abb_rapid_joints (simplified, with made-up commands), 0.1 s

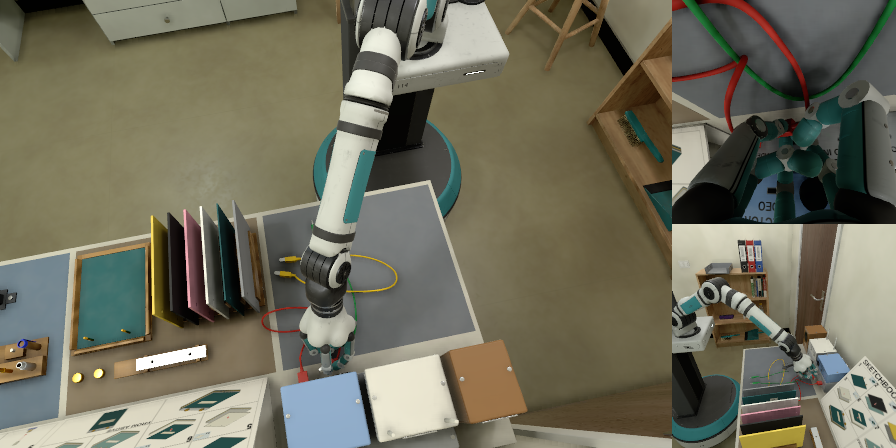R joints 30 52 74 22 24 -69, 759 -354 31, 52 -13 -84, 81 40 44, 9, tips 0 -5 145, 26 -8 108, 7 14 149, -7 14 149, 20 7 93. Torso joints 554. Base. Camera 859 -324 927, -40 4 -91, 19 98 -4
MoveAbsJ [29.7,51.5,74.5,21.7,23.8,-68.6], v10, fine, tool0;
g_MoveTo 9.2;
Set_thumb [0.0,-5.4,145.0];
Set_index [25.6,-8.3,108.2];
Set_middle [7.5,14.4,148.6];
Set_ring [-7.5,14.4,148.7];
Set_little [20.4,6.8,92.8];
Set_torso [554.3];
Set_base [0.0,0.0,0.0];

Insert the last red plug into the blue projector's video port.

MoveAbsJ [30.2,48.3,77.3,21.9,24.4,-69.2], v200, fine, tool0;
g_MoveTo 0.0;
Set_thumb [0.0,13.5,131.3];
Set_index [25.8,-8.2,108.6];
Set_middle [0.4,-0.9,139.7];
Set_ring [-0.7,-0.8,140.1];
Set_little [20.3,6.4,92.6];
Set_base [0.1,0.1,0.0];
